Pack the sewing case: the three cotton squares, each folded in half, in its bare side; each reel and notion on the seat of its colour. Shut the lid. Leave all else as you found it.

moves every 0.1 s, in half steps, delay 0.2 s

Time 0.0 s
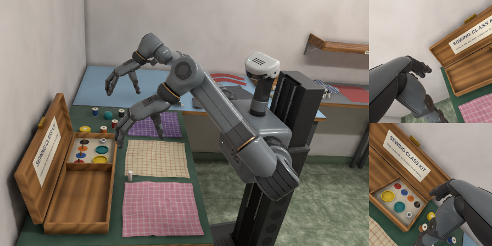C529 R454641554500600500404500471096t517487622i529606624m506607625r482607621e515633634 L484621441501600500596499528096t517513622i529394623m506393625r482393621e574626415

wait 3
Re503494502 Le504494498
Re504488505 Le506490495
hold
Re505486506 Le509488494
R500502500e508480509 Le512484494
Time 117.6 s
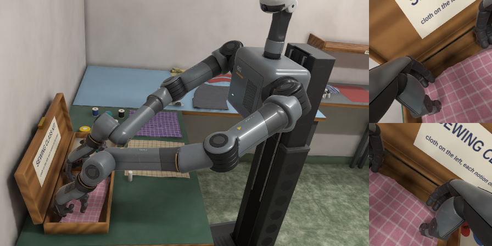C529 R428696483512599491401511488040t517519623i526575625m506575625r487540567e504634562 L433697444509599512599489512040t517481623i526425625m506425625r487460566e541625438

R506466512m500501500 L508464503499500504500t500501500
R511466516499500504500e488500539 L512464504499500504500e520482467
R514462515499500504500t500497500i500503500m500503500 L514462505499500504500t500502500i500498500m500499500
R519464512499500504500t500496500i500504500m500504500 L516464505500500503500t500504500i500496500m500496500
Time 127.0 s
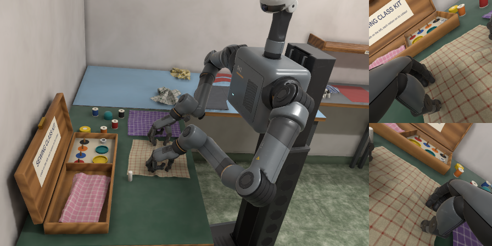C529 R496703563501599486400499492034t517523624i526572625m506575624r487540567e553629651 L499703516498599514600501507035t517477623i526427625m506424624r487460566e569648431

R509506502i500499500m500499500 L506504499t501487498i499507499m500508499r500500497
R509506502t500506499i500497499m500497499r500500499 L506502499t501493499r500500497
R509506502t501512498i500495499m500493498r500500497 L507502500t501493498i500505499m500506499r500500497
R508504503t501517495i499492498m500489497 L507502500t500493498i500506499m500506499r500500497
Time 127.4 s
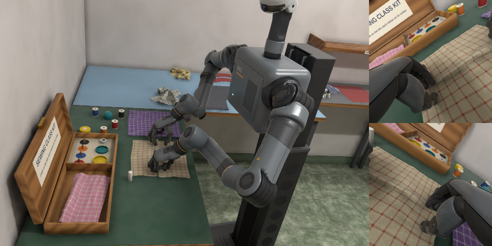C529 R497703563500599486400499492032t517525624i526570625m506576625r487540567e554629652 L500703516499599514600500507012t518462621i525435623m506433623r487460562e569648431

Rt502516495i499492498m500490497r500500497 Lt499512503i500497501m500499502r500500505
Rt501511496i499493498m500492498r500500497 L500504500i500495502m500497503
Rr500500497 L500504500m500496503
Rt498484505i501506502m500502503r500500504 Lm500495503
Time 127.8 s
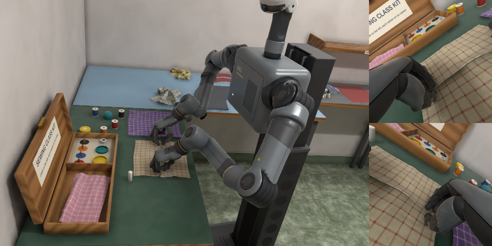C529 R498703563501599486400500492004t519543619i525561622m506565622r487540563e554629652 L501703516499599514600500507015t517468622i525435624m506436623r487460565e570648431

R498500499 Lt499504501m500494503r500500501
Lm500494503
Lt499503501m500493504
Rm500503502 Lm500492504
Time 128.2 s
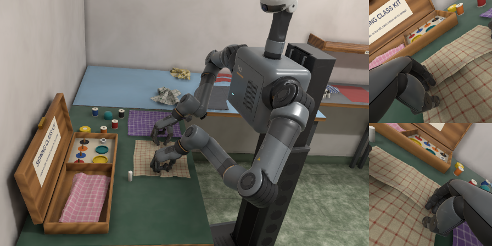C529 R498703563501599486400500492020t517529623i525566624m506565623r487540566e554629652 L501703516499599514600500507021t517472623i525433624m506436623r487460567e570648431

R500502500t500501500i500499500m500501502 L500506500t500498500i500501500m500498502
R503504500t500501500 L503506500t501491498i500503499m500501500r500499498
R507504500m500501501 L504504501t501485496i499507498m500505498r500500497
R510504500t501506499i500499500m500498500r500500499 L507504500t502481494i499509498m500508497r500500497
R512506501t500502500r500499500 L510504500t501490497i500505499m500506498r500500497
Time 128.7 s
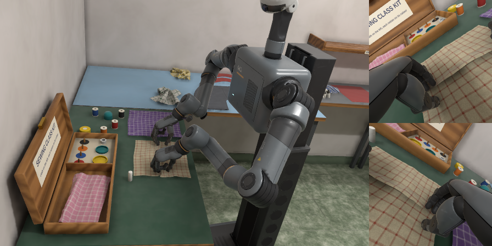C529 R498703563501599486400500492021t517528623i525566624m506565624r487540567e555628652 L502703516499599514600500507017t517469623i525435624m506435624r487460566e570648431

R512504501t500503500i500496500m500495500r500500501 L509502502t501493498i500504499m500505499r500500497
R512504501t500503500m500499500r500500501 L507500500t500494498i500504499m500504499r500500497
R512504501i500496500m500501500 L507502500r500500497
Rt500503500i500496500 L504504501t500494498i500505499m500505499r500500497
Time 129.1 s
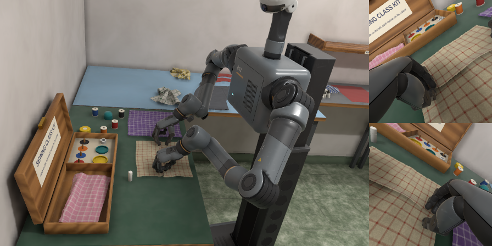C529 R500703563501599486400499492016t517531623i525563624m506565625r487540567e556628652 L503703516499599514600500507000t518457620i525441623m506442622r487460562e571648430

R507506500t500503500i500496500 Lt501493498
Ri500496500 Li500505499r500499498
R504504501t500503500i500496500m500499499 L503506500t501493498i500504499m500506498
Rt500503500i500496500 Li500504499
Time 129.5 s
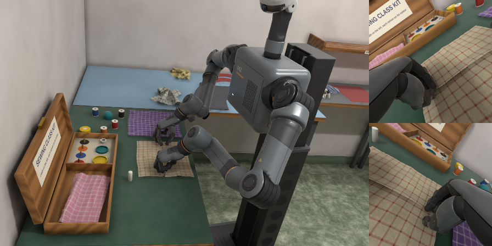C529 R501703563500599486400499492012t517535623i525559624m506568625r487540567e556628652 L504703516499599514600500507000t518455619i524444622m506443622r487460559e571649430

Ri500496500m500499500 Lr500499499
Rt500503500i500496500m500501500 L502504501t501493497i500504499m500507498
Rt500503500i500495500 Lr500499499
Rt500503500i500495500 Lt501492497
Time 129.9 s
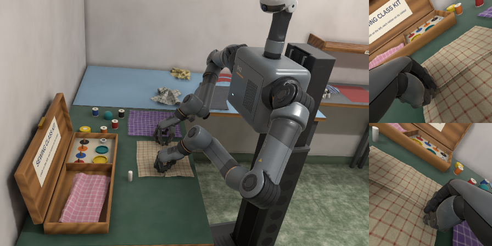C529 R501703563501599486400500492007t517538623i524554625m506569624r487540567e556628652 L504703516499599514600500507000t518455620i524445623m506443622r487458557e571649430

Rt500503500i500495499 Li500505499
Rt500504500m500501501
Rt500505500 Lm500507497
R502504501t500506500 Lt501491496i500505498
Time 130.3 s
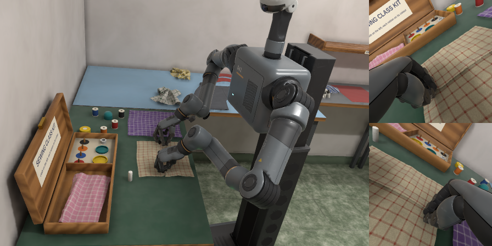C529 R501703563501599486400500492004t517539624i524551625m506569624r487540567e556628652 L504703516499599514600500507000t518455620i524445623m506444623r486458557e571649430

Rt501505499i500498499m500499500 Lt501490496
Rt501510496i499494498m500496499r500500498
Rt502517493i499489496m500492498r500500497
Rt503521491i499486495m500490498r500500497
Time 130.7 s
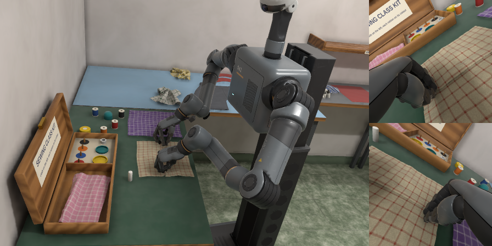C529 R501703563501599486400500492003t516542625i524552625m506569624r487540567e556628652 L504703516499599514600500507000t518455620i524446623m506444623r486458556e571649430

Rm500492498r500500497
Rr500500497
R500502500i499486494r500500497
Rt505518493r500500497 L501504498
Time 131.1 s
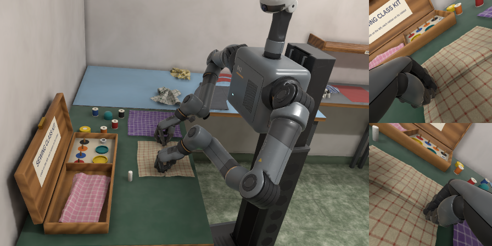C529 R501703563501599486400500492000t514546623i524552625m506560622r487540563e556628652 L504703516499599514600500507000t518455620i524446623m506444623r486458556e571649430

Rr500500497
hold
Rm500499500r500501498
Rr500501498
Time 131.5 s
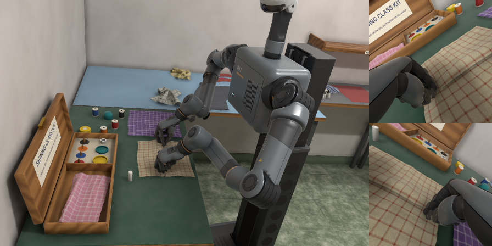C529 R501703563501599486400500492000t514548622i524552625m506560622r487540559e556628652 L504703516499599514600500507000t517455620i524446623m506444623r486458556e572649430

R500500500i499485494 L500500500
R498494499r500501499 L500496500m500507498
R498486499r500501499 L500488500
R498478499r500501499 L497478500t501494498m500503500
R498476499r500501499 L497474500t501499500i500503499m500500501
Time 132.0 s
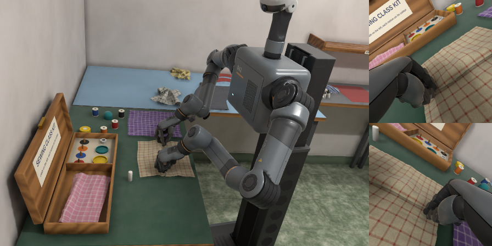C529 R501702563501599486400500492000t514548622i524552626m506560622r487542557e556627653 L504703516500599514600499507000t517454620i524445623m506448622r486458556e571648430

R497474500 L497474500t501500500m500499500
R496476499 L496476499t501497499i500504499m500501499
R498482499t505514493i499488495 L497482498t499503503i500502501m500502502r500502510
Rt504510495i499491496m500501500r500501499 L498492499t499504503m500501502
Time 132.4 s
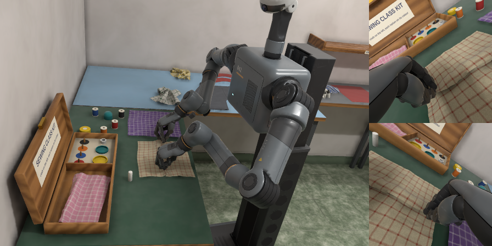C529 R500697563501599486400500492000t514548622i524552626m506560622r486543556e555624654 L504697516499599514600500507000t517455621i524444624m506448623r486458556e570647429

Rt503501499i500496498m500504502r500501498 Lt500502502i500504500
Rt502498500i500498499m500506502r500500501 Lt500498499i500503499m500502499
Rt502498500i500498499r500499502 L500500500t500496499i500503499
R497500500t501493500i500504500m500504500r500498504 Lt500503500i500498500m500496500
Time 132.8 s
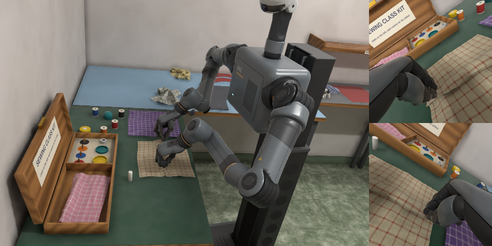C529 R500696563501599486400500492000t514546622i524553625m506562623r486544555e555624654 L503695516499599514600499507000t517458623i524446625m506449625r487460566e570647429

R496500499t501484501i501511501m500503501r500499506 L497500500t500513500i501490500m500487500
R493502500t501480501i502516501m500503501r500498508 L493502500t500518501i501487501m500482501
R490502500i501513500r500498507 L490504500i501488500m500486500
R488502499r500499505 L490504500m500493500
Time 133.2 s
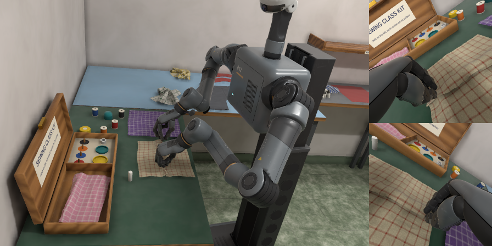C529 R500696563501599486400500492012t516535623i525560626m506567624r487542560e554624654 L503695516499599514600500507006t517464623i525440625m506442624r487459566e570647430

R487502498t501498500 L490504500500498500500
R488504499 L491504498
R490504500i500500499 L491504498
R490504500 L491504498499500502500
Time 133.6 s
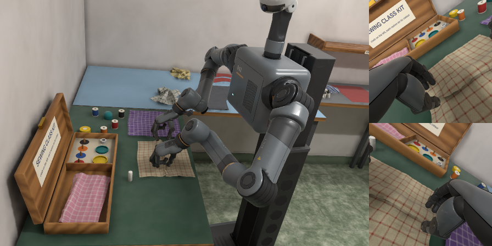C529 R497696563501599486400500492029t516524623i526570625m506569625r487540567e553625653 L501696516499599514600499508027t517475624i525431625m506431624r487459566e569647430

R491506498t500497501i500503500m500504500 L493504500t500503500i500498500m500497500
R493508500t500492500i501508500m500509500 L494508501t500508499i501492500m500492500
R496508499 L496510499t500509500i501492500m500492500
R497510500 L497510500
